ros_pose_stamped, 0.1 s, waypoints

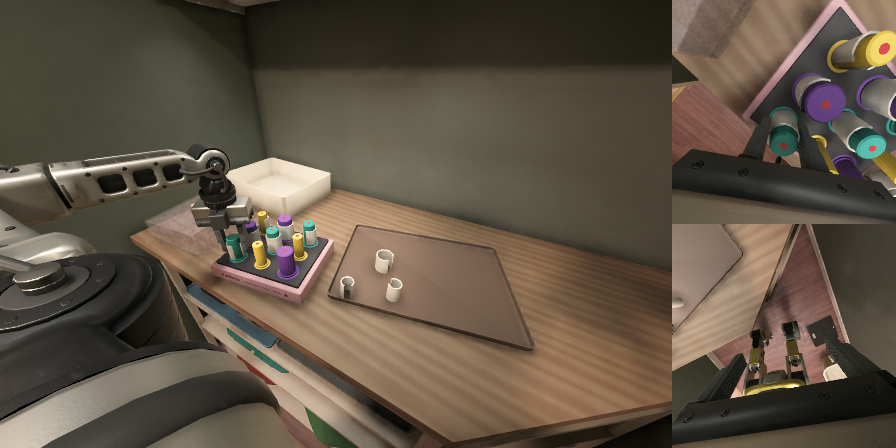R 317 -126 270, 0 0 -100, 0 -100 0, 110. L 238 537 85, 0 1 -100, 78 -63 0, 36. Base. Head 44 34. Camera 103 61 434, 60 58 -56, 70 -72 0
right_pose: {position: {x: 0.3172, y: -0.1263, z: 0.2698}, orientation: {x: -1.000, y: 0.000, z: 0.000, w: 0.000}}
right_gripper: {position: 0.1100}
left_pose: {position: {x: 0.2382, y: 0.5367, z: 0.0853}, orientation: {x: -0.903, y: -0.430, z: -0.004, w: 0.003}}
left_gripper: {position: 0.0362}
base: {forward: 0.0000, left: 0.0000, turn_left: 0.000}
head: {pan: 0.771, tilt: 0.591}

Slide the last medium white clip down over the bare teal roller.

right_pose: {position: {x: 0.3173, y: -0.1253, z: 0.2701}, orientation: {x: -1.000, y: 0.000, z: 0.000, w: 0.000}}
left_pose: {position: {x: 0.2382, y: 0.5367, z: 0.0673}, orientation: {x: -0.905, y: -0.426, z: 0.001, w: 0.001}}
left_gripper: {position: 0.0331}
head: {pan: 0.762, tilt: 0.595}
